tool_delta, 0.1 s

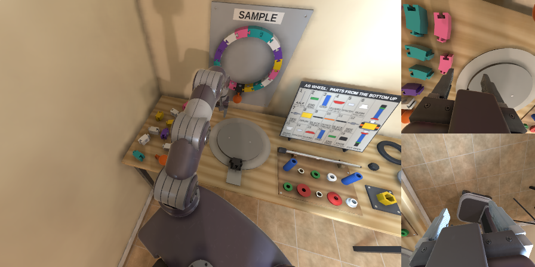R 458 657 -124, 0 100 0, -25 0 -97, 94. L 102 674 631, 1 100 1, 98 -1 -20, 66. Base. Head 40 54. Camera 1493, 0 81 59, 100 0 0

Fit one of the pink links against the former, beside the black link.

R500500500 L500500500 B490542501 E499500
